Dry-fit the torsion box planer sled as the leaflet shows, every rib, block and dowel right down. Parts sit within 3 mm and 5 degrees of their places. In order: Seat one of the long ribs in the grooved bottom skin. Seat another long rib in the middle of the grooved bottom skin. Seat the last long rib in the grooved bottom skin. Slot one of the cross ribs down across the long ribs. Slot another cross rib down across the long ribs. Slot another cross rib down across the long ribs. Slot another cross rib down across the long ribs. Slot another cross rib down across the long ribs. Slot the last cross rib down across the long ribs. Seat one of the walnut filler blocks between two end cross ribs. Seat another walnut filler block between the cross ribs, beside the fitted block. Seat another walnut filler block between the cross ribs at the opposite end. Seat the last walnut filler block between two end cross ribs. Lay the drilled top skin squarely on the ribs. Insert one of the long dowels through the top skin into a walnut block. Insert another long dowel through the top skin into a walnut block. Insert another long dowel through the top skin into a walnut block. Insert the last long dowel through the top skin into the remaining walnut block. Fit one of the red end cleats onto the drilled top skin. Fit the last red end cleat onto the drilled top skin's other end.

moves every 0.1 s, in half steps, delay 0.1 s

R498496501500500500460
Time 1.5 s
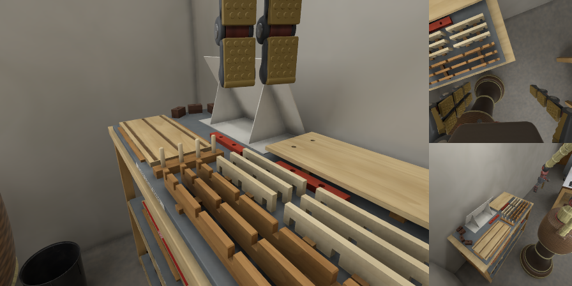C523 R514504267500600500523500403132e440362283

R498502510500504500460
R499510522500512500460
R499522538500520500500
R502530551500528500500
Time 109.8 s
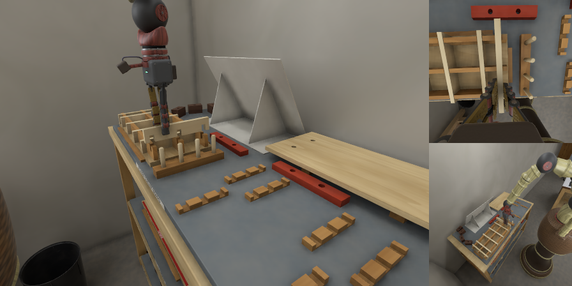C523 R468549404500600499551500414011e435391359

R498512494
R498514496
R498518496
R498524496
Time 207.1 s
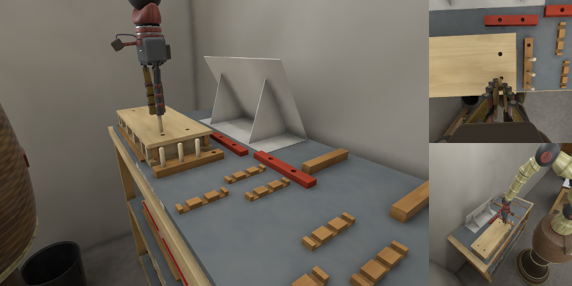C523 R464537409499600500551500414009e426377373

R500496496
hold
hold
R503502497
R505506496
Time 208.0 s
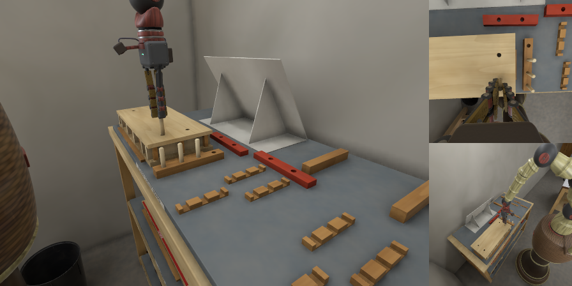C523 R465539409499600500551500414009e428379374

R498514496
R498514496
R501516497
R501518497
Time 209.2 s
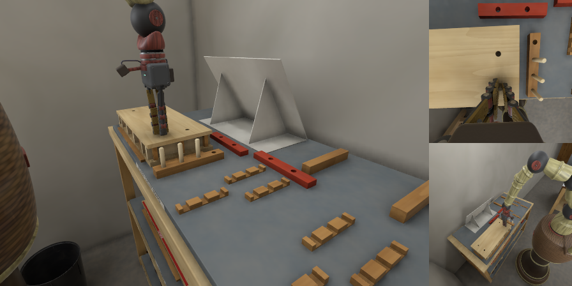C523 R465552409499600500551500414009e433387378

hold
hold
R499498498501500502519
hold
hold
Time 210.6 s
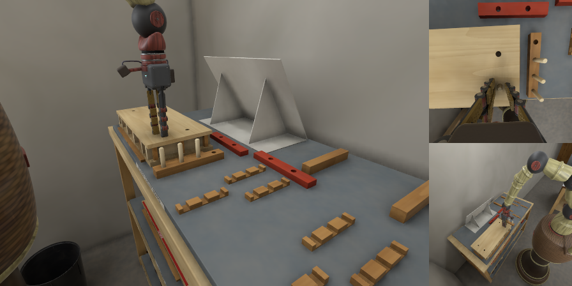C523 R465552409499600500551501414027e433388378

R528452484
R551460467
R576476454499500498500
R587490449
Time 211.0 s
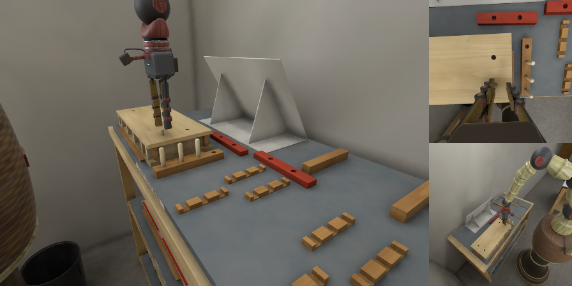C523 R470544405499600501551501414028e433383373

R585498450
R574502455
R549510468
R523516482
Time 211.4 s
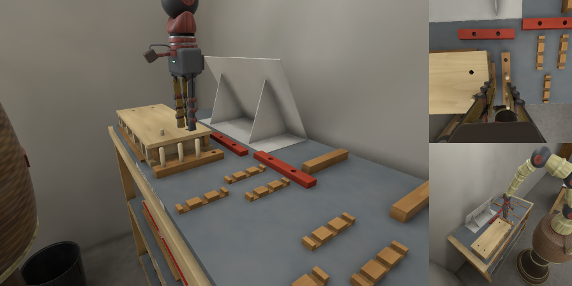C523 R488543395499600501551501414028e442385366

R504512494
hold
hold
hold
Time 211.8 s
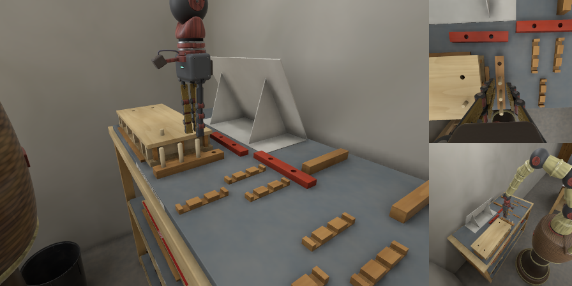C523 R491546393499600500551501414028e444387366

R499498498
hold
R499506498
R497522499
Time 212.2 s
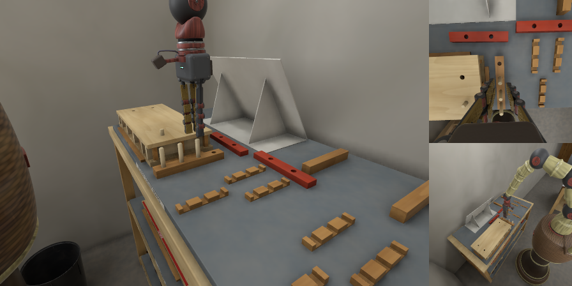C523 R491546393500600500551500414028e444387366

R497536499
R498536501
R497526499
hold
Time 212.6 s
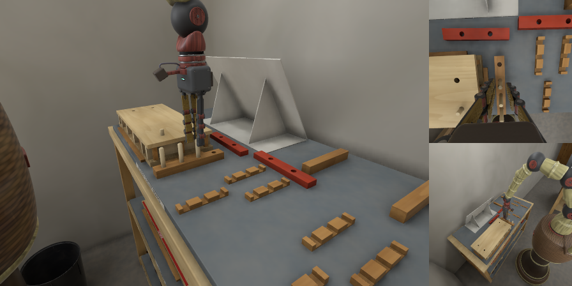C523 R491554393499600500551500414028e447392368

hold
hold
R497498499500500500472
R500498500
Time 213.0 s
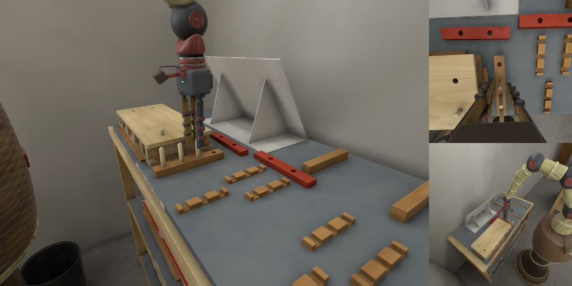C523 R491554393500600500551500414028e448393368

hold
hold
hold
hold
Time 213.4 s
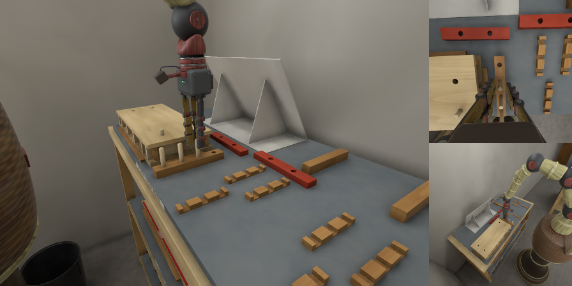C523 R491555394499600500551500414023e448393368

hold
hold
hold
hold
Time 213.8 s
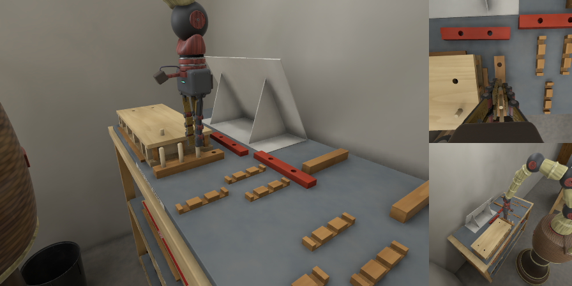C523 R491555393499600500551500414010e448393368

hold
hold
hold
hold
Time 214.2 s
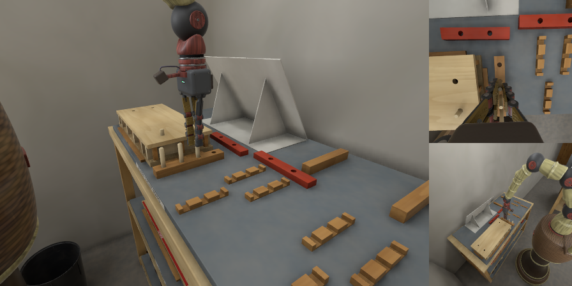C523 R491555393499600500551500414008e448393368

hold
hold
R496496500
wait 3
R497478499
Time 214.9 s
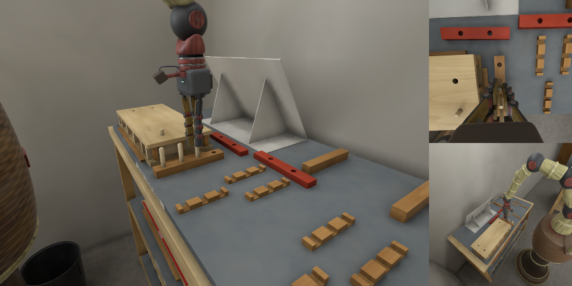C523 R491555393500600500551500414008e448393368

R498458501
R496430502
R492414508
R482410529
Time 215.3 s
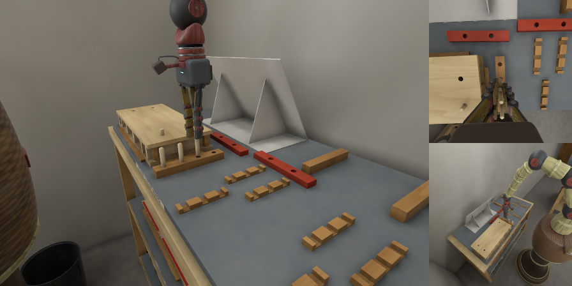C523 R491547394500600500551500414008e444388366

R469420555
R456448580
R447476595
R445494600
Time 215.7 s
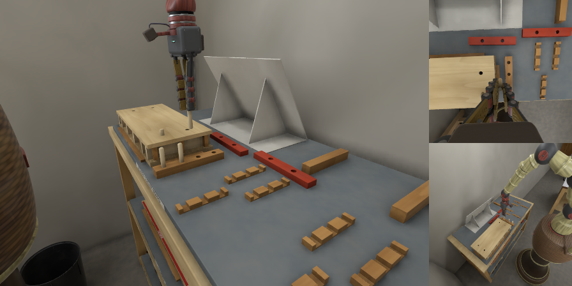C523 R485531404500600500551500414008e434378368

R447496599
R444496598
R443496596
R445496595
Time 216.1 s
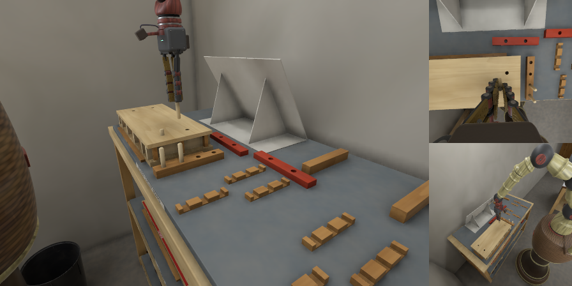C523 R474531425500600499551499414008e428380379

R446496597
R445498595
R446498597
R448498596
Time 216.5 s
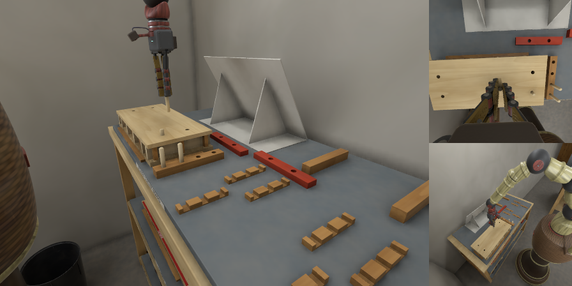C523 R463531446500600499551499414008e421383390

R448496596
R445496595502500499500
R446496597
R445498595
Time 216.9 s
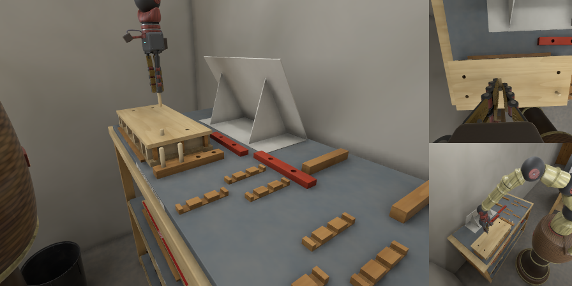C523 R452531467500600499551499414008e415389400

R447498595
R452502586
R458510575
R473522544
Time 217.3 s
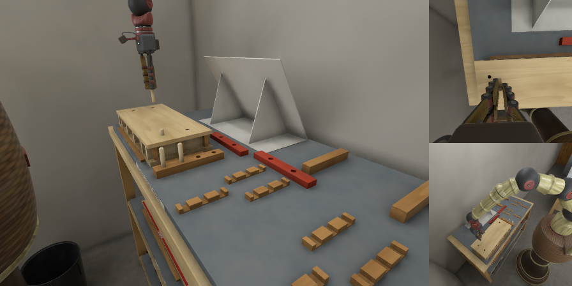C523 R441531488501600499551498414008e409397411

R490526517
R499518498
hold
hold
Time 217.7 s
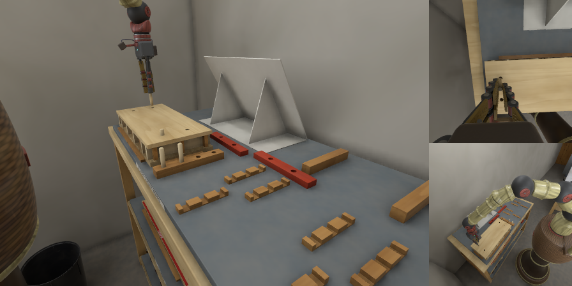C523 R437537494500600499551499414008e408403415

hold
R499498498
hold
hold
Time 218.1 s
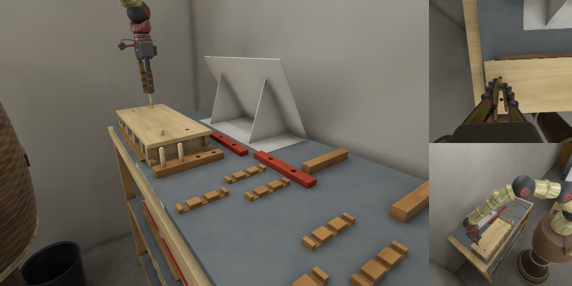C523 R437536494500600500551499414008e408403415

R503496497
hold
hold
hold
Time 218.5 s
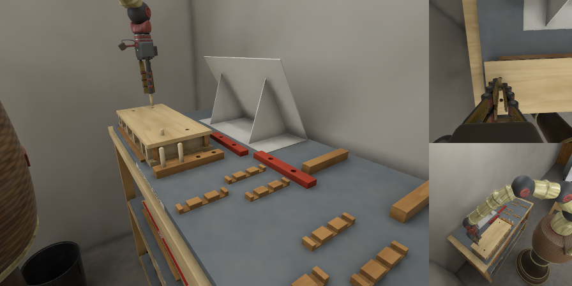C523 R437537494500600500551499414008e408403415

R501500497501502502500
R501506497499502503500
R501510497499500503500
R501510497
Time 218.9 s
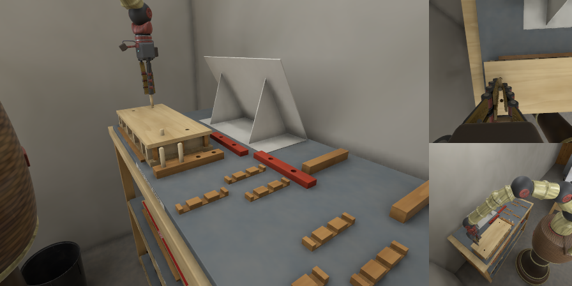C523 R438538494499600499550500414008e409404416

R500510496
R500510496
R502512495
R502512495
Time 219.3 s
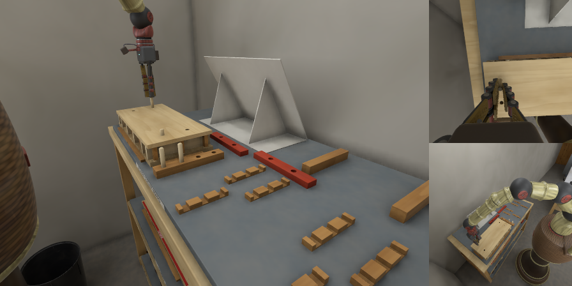C523 R438541494499600499551500414008e409406417

R501516497
R501518497
R501518497
R501518497
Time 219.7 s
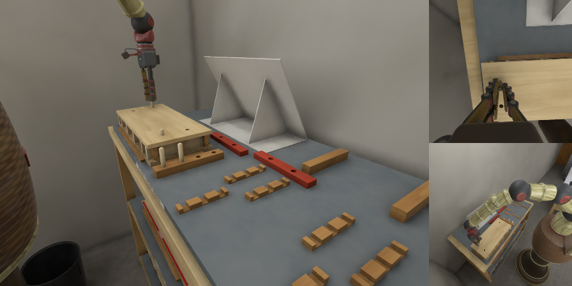C523 R438545494499600499551500414008e410409418

R500518496
R500518496
R498518496
R498516496
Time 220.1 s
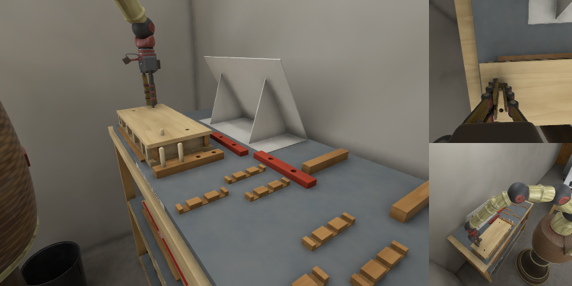C523 R438550494499600499550500414008e410412419

hold
R501498497
hold
hold
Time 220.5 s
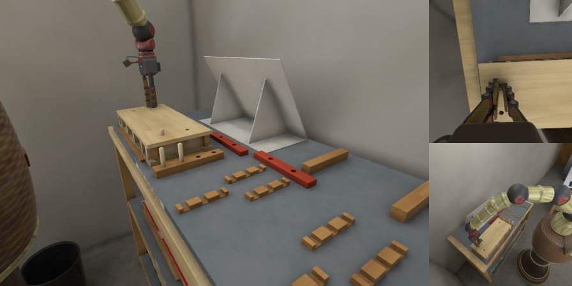C523 R438552494499600499551500414008e410414419

R499498498500500500519
hold
hold
hold
R500496496
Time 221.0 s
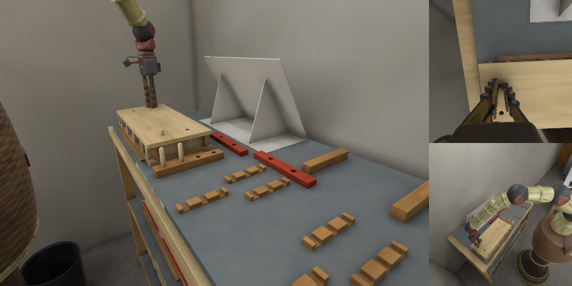C523 R438552494499600499550500414015e410414419

hold
hold
hold
hold
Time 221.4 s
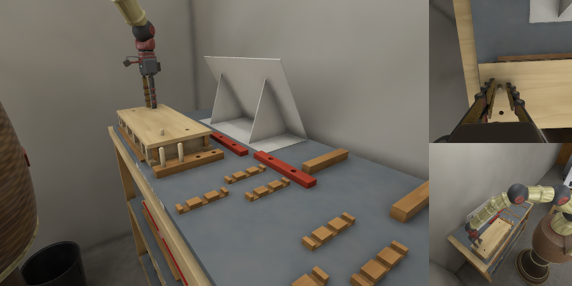C523 R438552494499600499550500414027e410414419

hold
R498478496
R501458491
R514448466
R526460430
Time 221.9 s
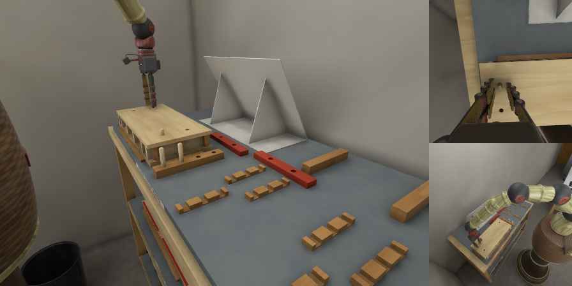C523 R438548494499600499551500414028e410411418

R535476404
R540490396
R542496395
R540498396
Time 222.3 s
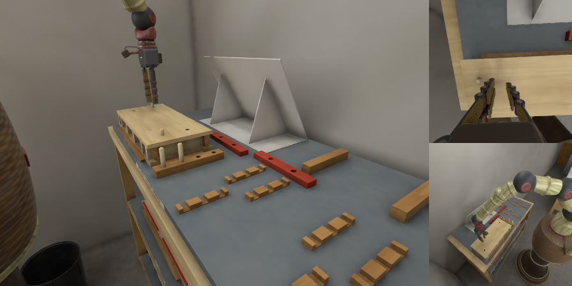C523 R445543477499600500550500414028e414399409

R537498395
R539496394499500498500
R542496395
R541496393
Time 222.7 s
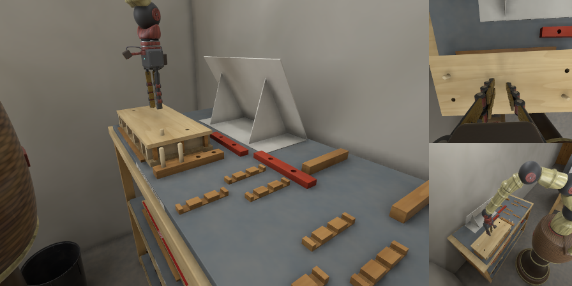C523 R453543455499600500551501414028e419392398

R539496394
R540496396
R540498396
R540498396
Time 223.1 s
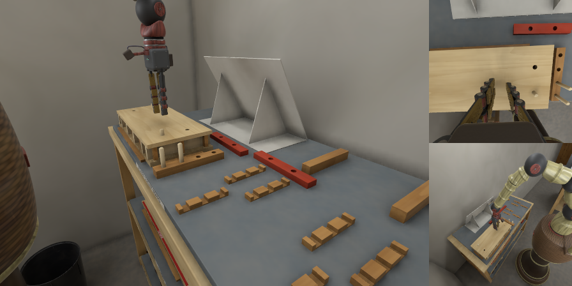C523 R462543433499600500551501414028e425387387

R539496394
R539496394
R542496395499500498500
R542498395
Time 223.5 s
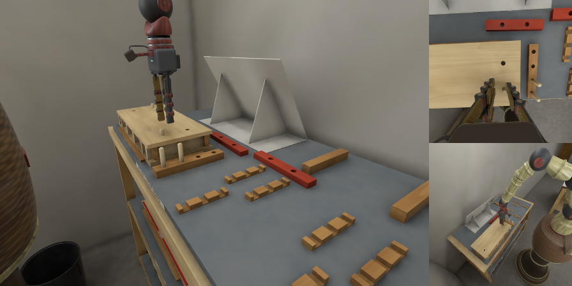C523 R470543412499600500551501414028e431383376

R538498401
R534500411
R523508438
R512518467
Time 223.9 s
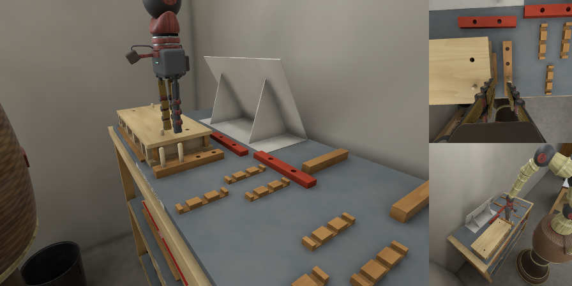C523 R478543391499600501551501414028e437382364

R504514489
R501504497
hold
hold
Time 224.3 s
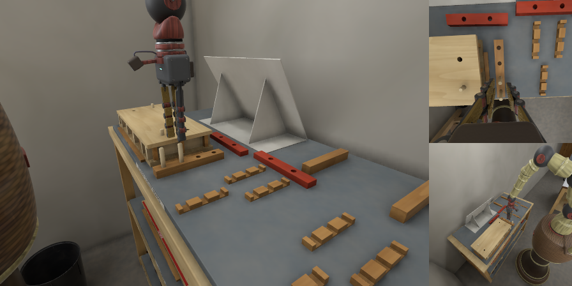C523 R480546387499600500551500414028e440384363

hold
hold
hold
R497496499
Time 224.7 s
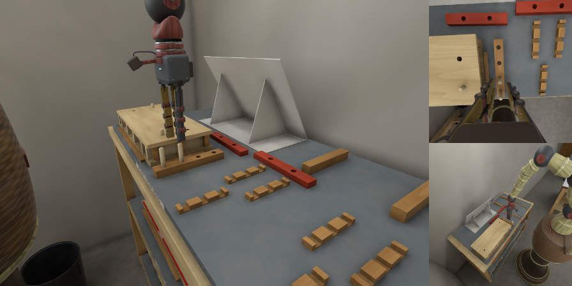C523 R480546387500600500551500414028e440384363

hold
R497496499
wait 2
R498516501
R498532501
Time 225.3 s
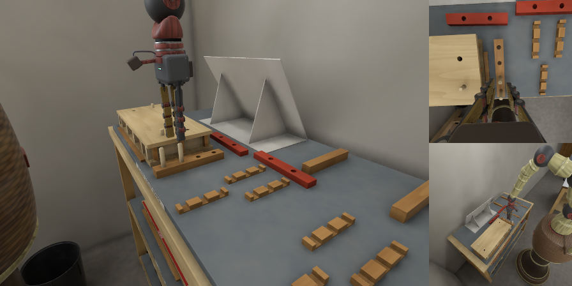C523 R480546387500600500551500414028e439383363

R497538499
R503530501
R499518498
hold
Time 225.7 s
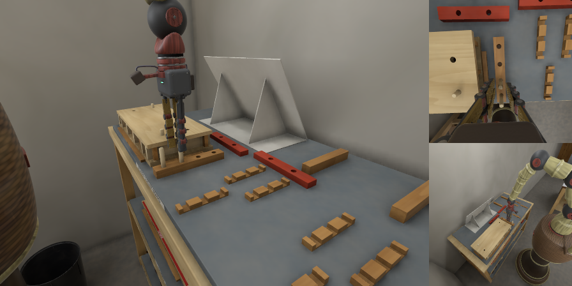C523 R480554387499600500551500414028e443389365

hold
R497496499502500499472
hold
R500498500500500500500
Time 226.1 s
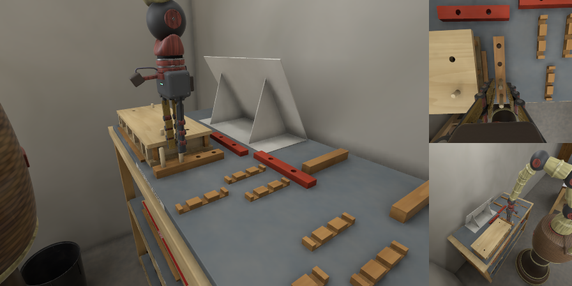C523 R480555387500600500551501414028e443390365

hold
R499496498
hold
hold
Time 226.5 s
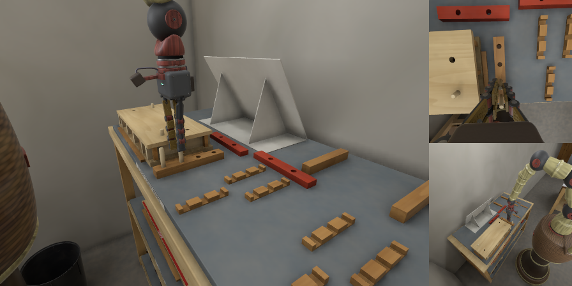C523 R480555387500600500551500414011e443390366

hold
hold
hold
hold
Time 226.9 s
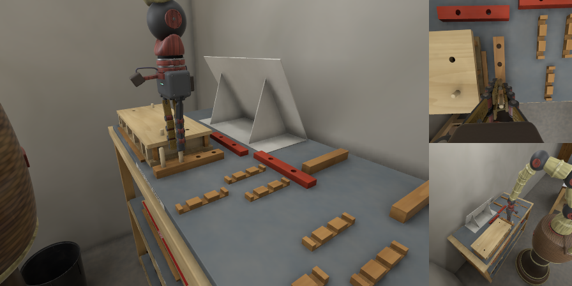C523 R480554387500600500551500414010e443390365

hold
R497478499
R497456499
R499430503
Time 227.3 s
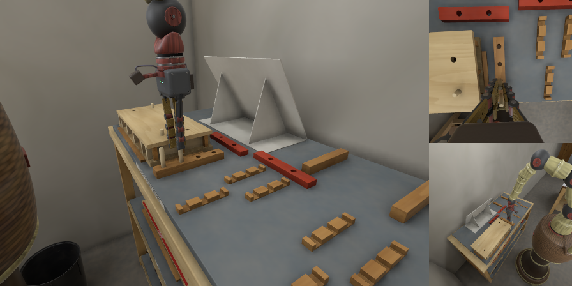C523 R480552387500600500551500414010e443389365

R499414509
R501410537
R502422566
R504450594
